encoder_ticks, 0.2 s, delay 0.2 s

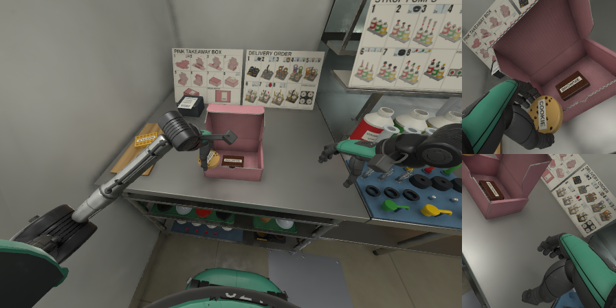R joints 13 79 -13 128 69 -57 16, 433 -260 132, 0 0 -100, 90 44 0, 79, tips 15 0 125, 21 94 126, 4 94 125, -13 95 121, -28 95 107. L joints 32 36 -35 128 21 -98 48, 453 133 119, 0 0 -100, -100 -3 0, 68, tips 15 -6 124, 21 -90 125, 4 -88 125, -12 -84 122, -28 -86 110. Torso joints 274. Base. Head 7 42. Camera 123 10 507, 67 9 -74, 12 -99 -1
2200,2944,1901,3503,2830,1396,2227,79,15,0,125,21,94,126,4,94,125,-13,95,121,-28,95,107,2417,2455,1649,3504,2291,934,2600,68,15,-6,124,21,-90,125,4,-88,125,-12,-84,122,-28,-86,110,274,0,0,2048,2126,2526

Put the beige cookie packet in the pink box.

2200,2944,1902,3503,2830,1397,2227,80,15,-1,125,21,94,126,4,94,125,-13,95,121,-28,95,107,2523,2305,1557,3318,2223,957,2599,54,16,-20,123,21,-81,126,4,-82,124,-12,-84,122,-28,-86,110,274,0,0,2048,2126,2526
